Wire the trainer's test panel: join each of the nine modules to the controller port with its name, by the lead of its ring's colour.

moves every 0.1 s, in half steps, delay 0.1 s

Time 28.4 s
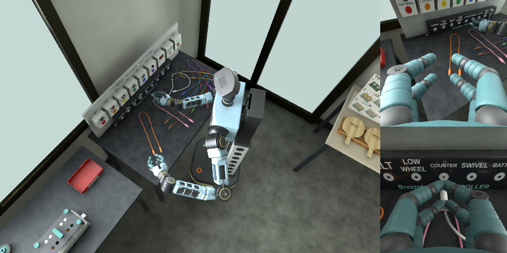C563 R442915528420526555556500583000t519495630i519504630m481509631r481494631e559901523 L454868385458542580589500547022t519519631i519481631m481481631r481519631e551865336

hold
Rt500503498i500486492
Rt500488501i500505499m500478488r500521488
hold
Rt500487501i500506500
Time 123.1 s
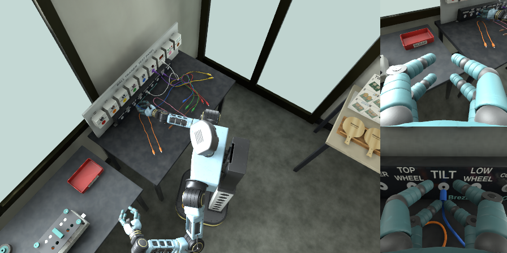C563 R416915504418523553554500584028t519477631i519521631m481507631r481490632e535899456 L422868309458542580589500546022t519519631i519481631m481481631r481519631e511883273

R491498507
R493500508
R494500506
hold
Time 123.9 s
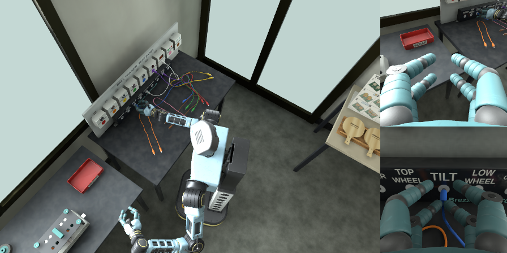C563 R414915505418523553554500584028t519477631i519521631m481507631r481490632e533899457 L423868309458542580589500546022t519519631i519481631m481481631r481519631e511883273

hold
R495498508
R491498509
R487498511
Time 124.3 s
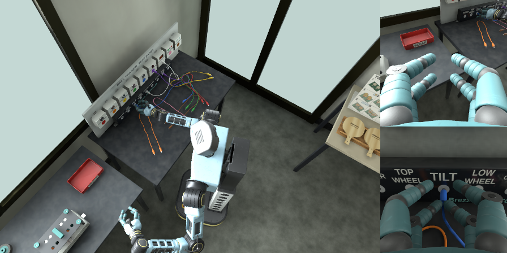C563 R414915506418523552554500584028t519477631i519521631m481507631r481490632e533899457 L423868309458542580589500546022t519519631i519481631m481481631r481519631e511883273

R485498513
R483500515
R481502517
R479502519
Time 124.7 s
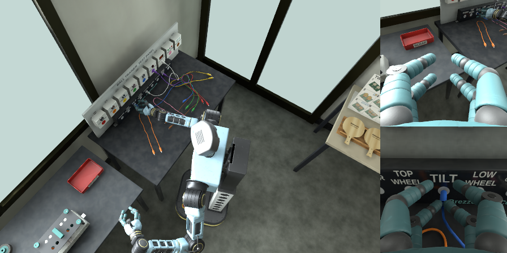C563 R413915506418523552554500584028t519477631i519521631m481507631r481490632e531899458 L423868309458542580589500546022t519519631i519481631m481481631r481519631e511883273

R477504518
Ri500501500m500491496
R485502515r500510496
R497500508r500510496
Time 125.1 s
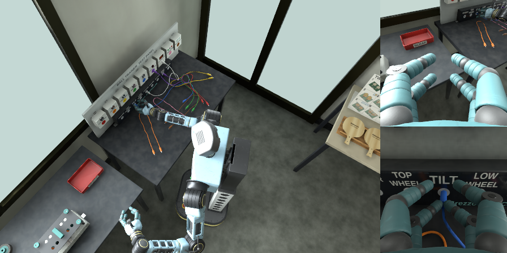C563 R412915507418524552554500584028t519477631i519522631m481508630r481491631e530898459 L423868309458542580589500546022t519519631i519481631m481481631r481519631e511883273

R510496499
R512496497
hold
hold
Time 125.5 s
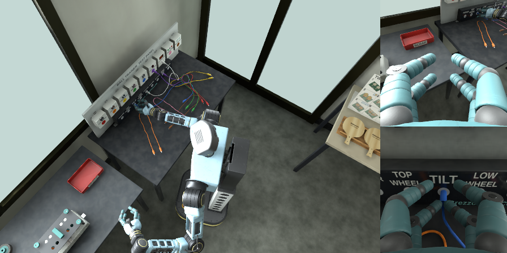C563 R412915507418523552554500584028t519477631i519522631m481507631r481490631e531899458 L422868309458543580589500546022t519519631i519481631m481481631r481519631e511883273

hold
hold
hold
Rt500504500i500497500m500509500r500493499
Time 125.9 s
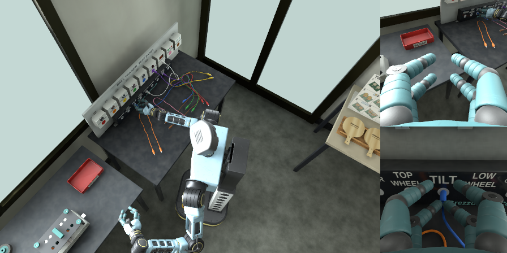C563 R413914506418523553554500584028t519477631i519522631m481506630r481490631e532899457 L422868309458542580589500546022t519519631i519481631m481481631r481519631e511883273

Rm500517500r500488499
R506498498t500503500m500518500r500487499
R519486487m500509501r500493500e520500505
R534472474m500501501r500499501e541498509
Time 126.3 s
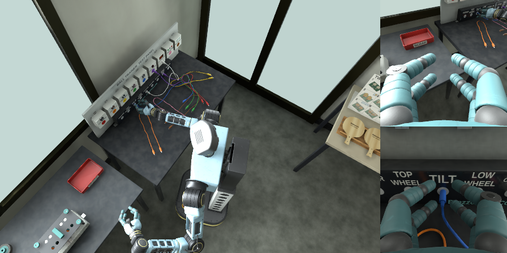C563 R413914506418523553554500584022t519481631i519520631m481521631r481480630e532899457 L423868309458542580589500546022t519519631i519481631m481481631r481519631e511883273

R549460457498490500500e566490527
R554458446496480496500
R548464443495468492500r500501500
R538472442493458485500m500499500
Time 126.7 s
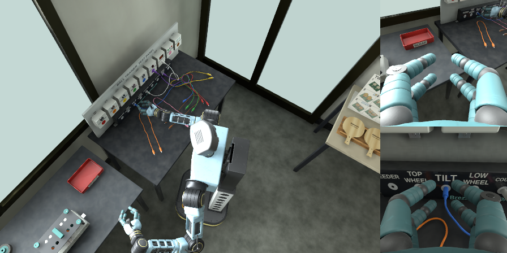C563 R420909500416524548550500587022t519481631i519519631m481520632r481480631e540898460 L423868309458542580589500546022t519519631i519481631m481481631r481519631e511883273

R528482446493454481500
R521488449492452477500
R517492451492452475500
R513492455494452474500
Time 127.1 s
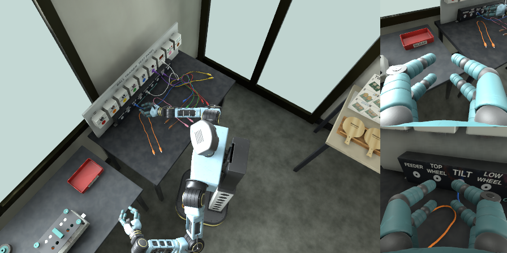C563 R424906491410534527529500596022t519481631i519519631m481519631r481480631e550888476 L423868309458542580589500546022t519519631i519481631m481481631r481519631e511883273

R511496457494454474500e482364613
R509496459496454472500e469358602
R509498462498454472500
R508498466500454470500
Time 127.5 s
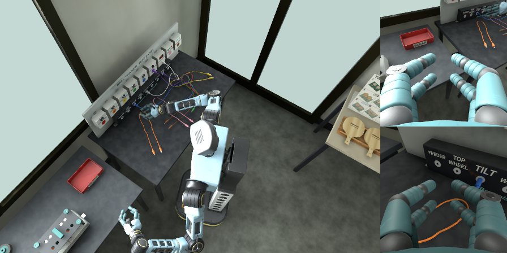C563 R425906483412546504504500600022t519481631i519519631m481519631r481480631e549870493 L423868309458542580589500546022t519519631i519481631m481481631r481519631e511883273

R510498471502456472500
R510496473504456472500
R510496471506456476500
R508494466505454478500
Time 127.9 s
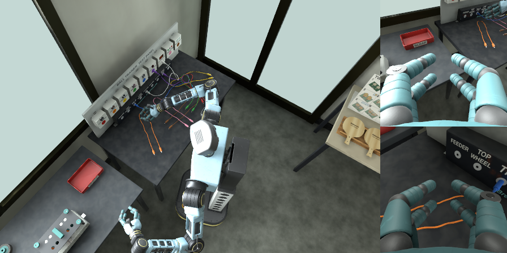C563 R426907478421559485481500598022t519481631i519519631m481519631r481480631e542853502 L422868309458542580589500546022t519519631i519481631m481481631r481519631e511883273

R509494460505450480500
R507496456505448482500
R507496454505448486500
R509496455505448490500
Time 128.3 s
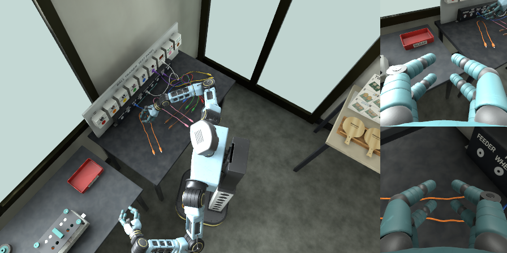C563 R427907472434568469457500590022t519481631i519519631m481519631r481480631e538852502 L423868309458543580589500546022t519519631i519481631m481481631r481519631e511883273

R511496455502448494500
R511498455502446496500
R513498457500446500500
R513498457498446502500
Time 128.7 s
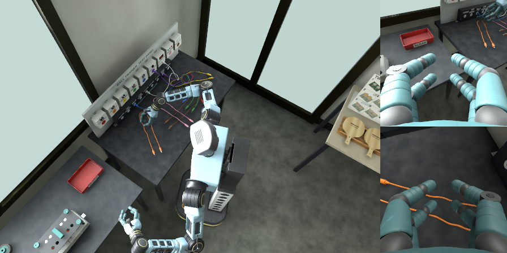C563 R429907465447571453434500575022t519481631i519519631m481519631r481480631e534856501 L423868309458543580589500546022t519519631i519481631m481481631r481519631e511883273

R513498461494448506500
R513498461489450507500
R513498461487450507500
R513498461485450509500
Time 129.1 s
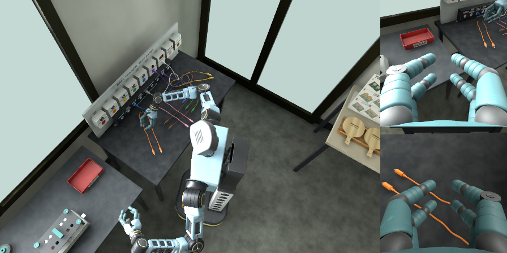C563 R431906458461568438416500554022t519481631i519519631m481519631r481480631e529861499 L423868309458543580589500546022t519519631i519481631m481481631r481519631e511883273

R513498463483452509500
R512498465479452509500
R512498465478454506500
R512500465476454506500
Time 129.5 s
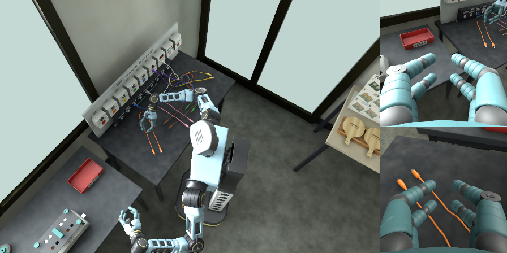C563 R433906452476560424405500531022t519481631i519519631m481519631r481480631e524866496 L423868309458543580589500546022t519519631i519481631m481481631r481519631e511883273

R513500463476454504500
R511502463476454504500
R511502461476454502500
R511504459474454500500
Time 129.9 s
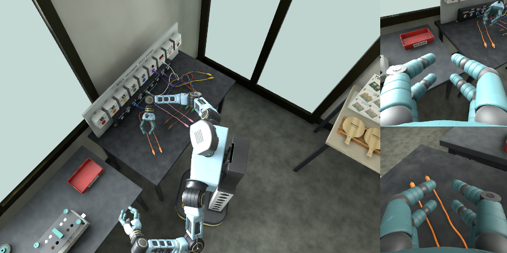C563 R435906446494549413400500507022t519481631i519519631m481519631r481480631e516870490 L423868309458543580589500546022t519519631i519481631m481481631r481519631e511883273

R511506457476454498500
R511510453478452497500
R513516451480452497500
R514522449484454497500
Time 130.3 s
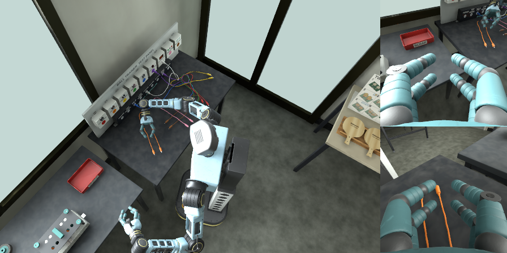C563 R437907440517538409402500482022t519481631i519519631m481519631r481480631e504873483 L423868309458543580589500546022t519519631i519481631m481481631r481519631e511883273

R515528453488460497500
R515534459492468497500
R512528473496478498500
hold
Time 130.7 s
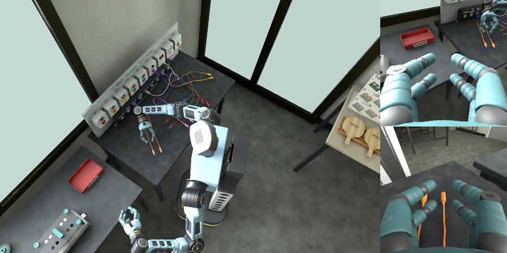C563 R439912432536531412407500462022t519481631i519519631m481519631r481480631e493873473 L422868309458543580589500546022t519519631i519481631m481481631r481519631e511883273

R504506494
hold
hold
hold
R505514490500502500500t500503499i500497499m500495499r500504499
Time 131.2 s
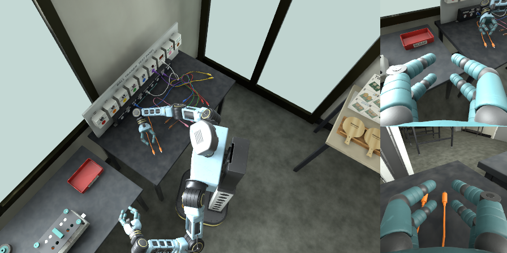C563 R440913431539530413409500459022t519481631i519519631m481519631r481480631e490873469 L423868309458542580589500546022t519519631i519481631m481481631r481519631e511883273

R509528483500504500500t500509497i500487496m500486495r500513495
R514542475t500504499i500495499m500494498r500506498
R514546471502506502500t500508497i500487495m500487495r500513495
R514544473t500496501i500505502m500506502r500495502
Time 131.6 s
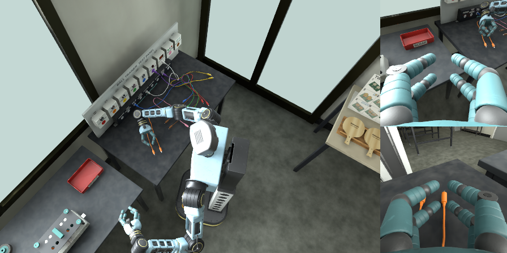C563 R440917429538530413408500460008t519487629i519512629m481511629r481488629e491875468 L422868309458542580589500546022t519519631i519481631m481481631r481519631e511883273

R512540477t500496502r500494503
R509532483
R507526488
R507516492500500500500
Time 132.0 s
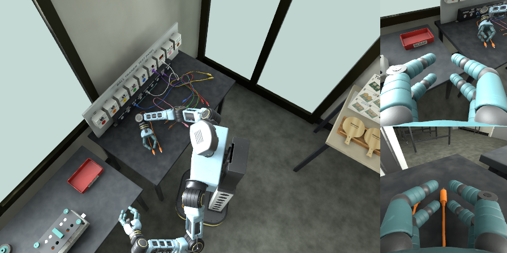C563 R442923425537531412408500461015t519484631i519515630m481515630r481485631e493877467 L423868309458542580589500546022t519519631i519481631m481481631r481519631e511883273

hold
R504504498
Rr500499500
R502502500
hold
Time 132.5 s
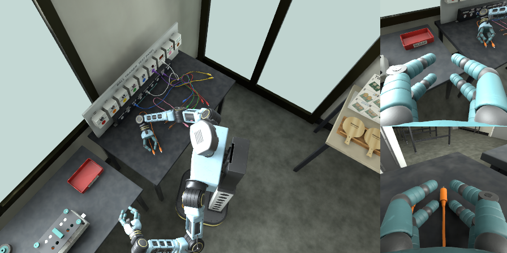C563 R442925424537531412408500461017t519484631i519517631m481516631r481484631e492878466 L423868309458542580589500546022t519519631i519481631m481481631r481519631e511883273

Rm500501501
Rt500505500i500496501m500496501r500504501
Ri500496500r500504500
Rt500506500i500495500m500495500r500505500
Rt500506500i500494500m500493500r500506500
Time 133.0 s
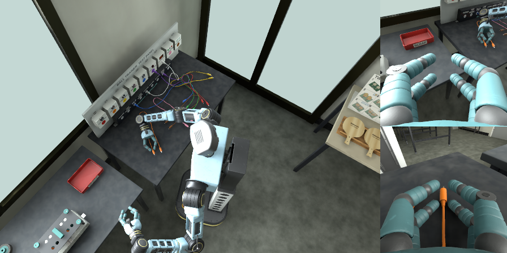C563 R442925424537531412408500461010t519488631i519514631m481515632r481485632e492878465 L423868309458542580589500546022t519519631i519481631m481481631r481519631e511883273

Rt500505500i500495500m500493499r500506500
Rt500506500i500495500m500493499r500507499
Ri500494500m500492499r500507499
Rr500508499
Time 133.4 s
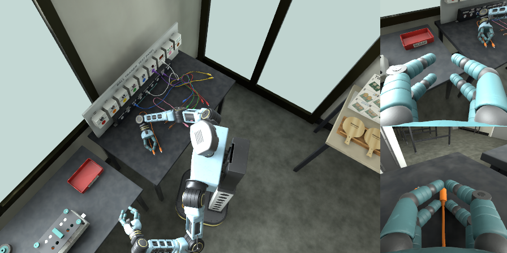C563 R442925424537531412408500461000t519494631i519509631m481509632r481488632e492878465 L423868309458542580589500546022t519519631i519481631m481481631r481519631e511883273

Rt500503498i500495498m500495498r500507497
Rt500504498i500495497m500494497r500508497
Rr500508496
Rt500508497i500489495m500488495r500514494
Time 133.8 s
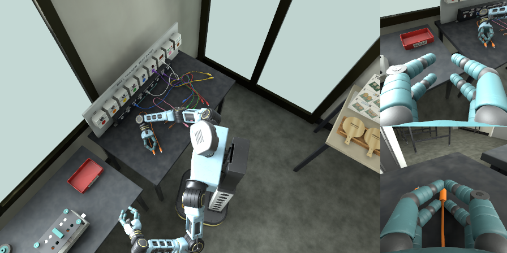C563 R442925424537531412408500461000t519495631i519507631m481508632r481489632e492878465 L423868309458542580589500546022t519519631i519481631m481481631r481519631e511883273

Rt500516492i500477487m500476487r500526486
Rt500523486i500467477m500467477r500536476
Rt500522486
Rm500468477
R502498502e500494506
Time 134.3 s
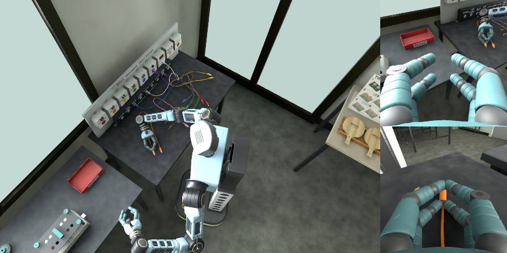C563 R442925424537531412408500461000t519497630i519507631m481506631r481490632e492878465 L423868309458542580589500546022t519519631i519481631m481481631r481519631e511883273

R502478502500504500500
R502456504500508502500
R503440508504520506500
R509436517505530510500
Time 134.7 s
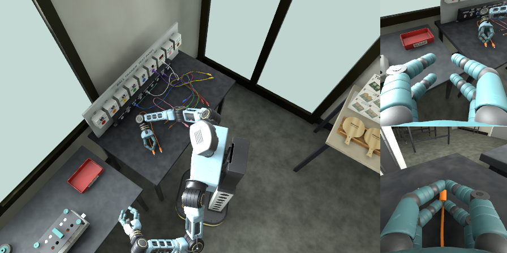C563 R442923424535531412407500463000t519497630i519507631m481506631r481490632e494878468 L422868309458542580589500546022t519519631i519481631m481481631r481519631e511883273

R510442523509540513500
R510452527511544517500
R510462529515546517500
R510470529517546519500
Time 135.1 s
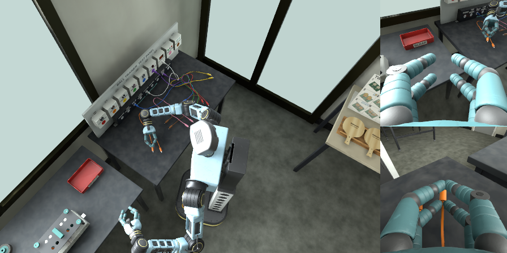C563 R443914427517538409402495480000t519497630i519507631m481506631r481490632e508878480 L423868309458542580589500546022t519519631i519481631m481481631r481519631e511883273

R508476529519544519500
R508480529521544517500e587460554
R506486528523544516500
R506490526523544516500
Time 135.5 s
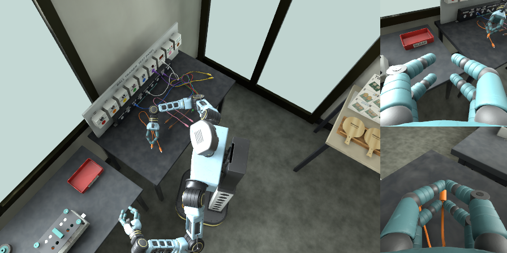C563 R443911431491547412401486503000t519497630i519507631m481506631r481490632e523875490 L423868309458542580589500546022t519519631i519481631m481481631r481519631e511883273

R506492524523544514500
R506494524523544514500
R504496524523544512500
R503496522523546510500
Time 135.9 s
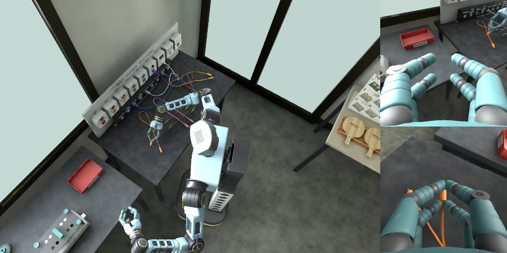C563 R443910436468557424405478524000t519497630i519507631m481506631r481490632e534867496 L423868309458542580589500546022t519519631i519481631m481481631r481519631e511883273

R503498522522546507500
R503496522522548505500
R502496524520548505500
R500496524516548505500
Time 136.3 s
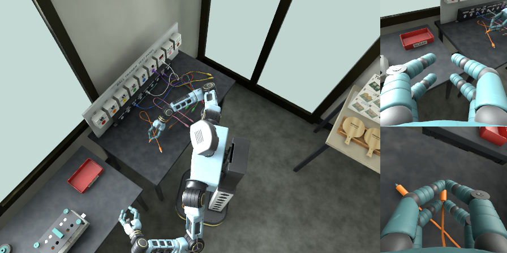C563 R443910440449564442415470543000t519497630i519507631m481506631r481490632e540858500 L423868309458542580589500546022t519519631i519481631m481481631r481519631e511883273

R498496526514550503500
R496496528512550503500
R496496530508552501500
R496496534504554502500
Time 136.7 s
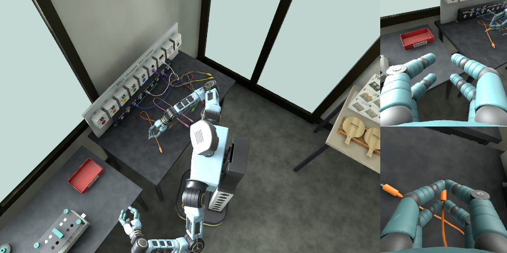C563 R442910444436567463428464560000t519497630i519507631m481506631r481490632e542855501 L423868309458542580589500546022t519519631i519481631m481481631r481519631e511883273

R495496538500554504500
R495496540496554504500
R497496542492554505500
R499496542487552509500
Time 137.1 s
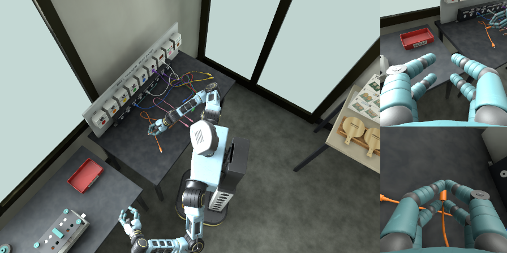C563 R441910450428567482448463577000t519497630i519507631m481506631r481490632e545859499 L423868309458542580589500546022t519519631i519481631m481481631r481519631e511883273

R501496542483550511500
R501496542481548515500
R503498542479546519500
R503498542479544521500
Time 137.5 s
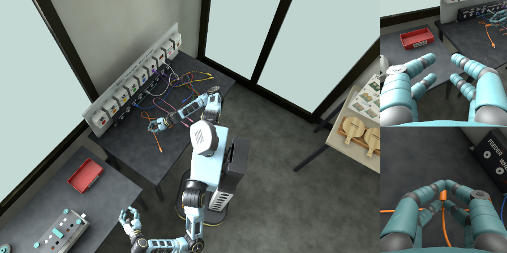C563 R441909457422562497472468591000t519497630i519507631m481506631r481490632e549864496 L422868309458542580589500546022t519519631i519481631m481481631r481519631e511883273

R505498540478542525500
R505498540480542525500
R505498540482542527500
R507500541482542529500e547566421
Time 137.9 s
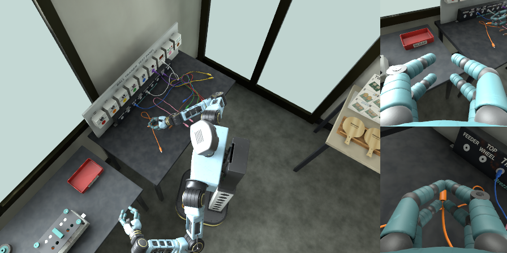C563 R441909463416553509496478597000t519497630i519507631m481506631r481490632e556872490 L423868309458542580589500546022t519519631i519481631m481481631r481519631e511883273

R507500543484542529500
R507500543486542531500
R507500543490544529500
R507500545492544530500
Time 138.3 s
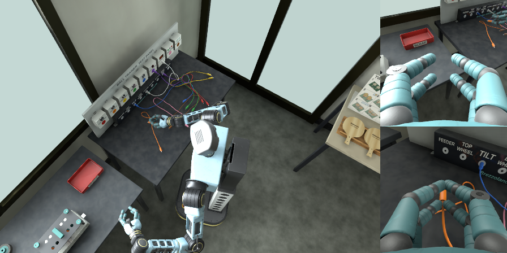C563 R441908470412542524520488597000t519497630i519507631m481506631r481490632e563882477 L423868309458542580589500546022t519519631i519481631m481481631r481519631e511883273

R507500547494546528500e506560384
R504502552496546524500
R503500572499540520500
R500498594499532514500e477528454
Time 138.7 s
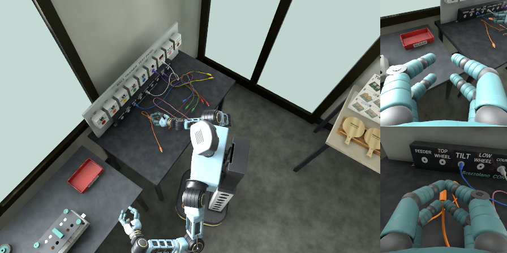C563 R442908477415530543544497590000t519497630i519507631m481506631r481490632e565891460 L423868309458542580589500546022t519519631i519481631m481481631r481519631e511883273

R496500620499522508500e474514494
R491506636
R477516637
R461526630
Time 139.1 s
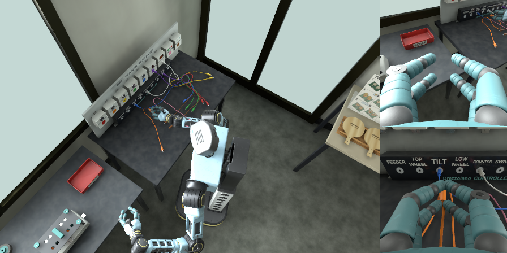C563 R441908494420526554556500583000t519497630i519507631m481506631r481490632e561895457 L423868309458542580589500546022t519519631i519481631m481481631r481519631e511883273

R451532605
R449534579
R461526547
hold
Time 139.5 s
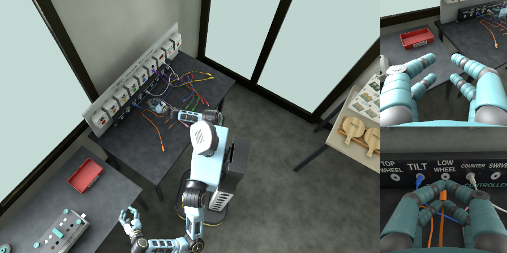C563 R435913511421525555557500582000t519497630i519507631m481506631r481490632e553895463 L422868309458543580589500546022t519519631i519481631m481481631r481519631e511883273

hold
hold
hold
hold
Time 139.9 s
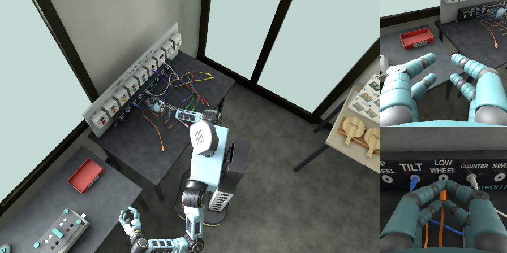C563 R432915514421526555557500582000t519497630i519507631m481506631r481490632e549895464 L423868309458542580589500546022t519519631i519481631m481481631r481519631e511883273

Rt500507495i500484491
Rt500490500i500505499m500479488r500523488
Rt500490500
Rt500488501
Rt500487501i500508501r500523488
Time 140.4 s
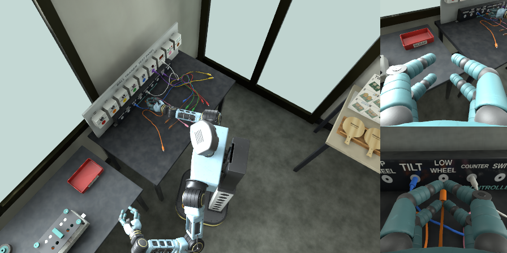C563 R432915514421526555557500582002t519490630i519509630m481506631r481490632e549895464 L422868309458542580589500546022t519519631i519481631m481481631r481519631e511883273

Ri500508501
Ri500508501m500485493r500516493
hold
hold
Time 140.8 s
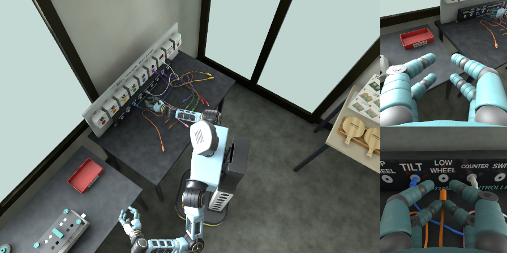C563 R432915514421526555557500582023t519478631i519517631m481507631r481490632e549895464 L422868309458542580589500546022t519519631i519481631m481481631r481519631e511883273

hold
R493500508502498502500
R483500515504496504500
R476500522504494506500
